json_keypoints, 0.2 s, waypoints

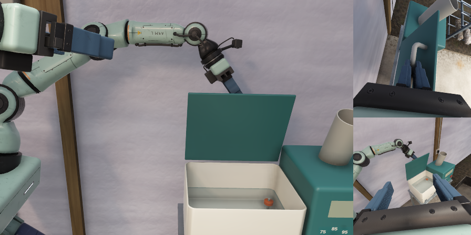R 279 -209 1152, 55 80 -26, 83 -56 3, 94. L 611 219 962, 59 -15 -79, -1 -98 18, 12. Camera 417 -658 1207, 1 94 -34, 100 0 2
{"right": {"points": [213.6, -304.3, 1183.7, 232.0, -177.0, 1150.4, 326.5, -240.7, 1154.4]}, "left": {"points": [540.2, 236.7, 1056.7, 611.2, 202.9, 964.7, 611.5, 234.3, 959.0]}}

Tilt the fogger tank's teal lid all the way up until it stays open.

{"right": {"points": [213.2, -303.9, 1184.0, 231.7, -176.6, 1150.6, 326.1, -240.3, 1154.6]}, "left": {"points": [538.3, 298.2, 1049.8, 610.0, 271.3, 956.8, 610.1, 291.0, 953.3]}}
